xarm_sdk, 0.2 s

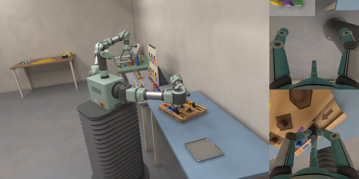R 429 -352 901, 0 0 -100, -100 -3 0, 16, tips 0 -16 146, 13 7 146, -15 8 146. L 502 316 1216, 0 0 -100, 0 -100 0, 142, tips 0 82 147, 71 -41 147, -71 -41 147. Base. Camera -664 -1255 1648, 56 74 -37, 76 -64 -11
right.set_servo_cartesian([428.6, -351.6, 901.0, 179.9, 0.3, -88.2])
right.set_gripper_position(97)
right.move_thumb(0.0, -16.3, 145.9)
right.move_index(12.9, 7.2, 146.3)
right.move_middle(-15.0, 8.5, 146.0)
left.set_servo_cartesian([502.3, 316.3, 1215.6, 180.0, 0.1, 0.0])
left.set_gripper_position(850)
left.move_thumb(0.0, 82.0, 146.6)
left.move_index(71.1, -41.1, 146.5)
left.move_middle(-71.1, -41.0, 146.5)
base.move(0.0, 0.0, 0.0)

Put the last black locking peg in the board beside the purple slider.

right.set_servo_cartesian([428.7, -352.0, 894.6, 180.0, 0.3, -88.1])
right.set_gripper_position(7)
right.move_thumb(0.0, -5.2, 140.5)
right.move_index(-1.3, -1.3, 138.0)
right.move_middle(-1.6, -0.2, 138.1)
left.set_servo_cartesian([502.1, 316.4, 1215.6, 180.0, 0.1, 0.0])
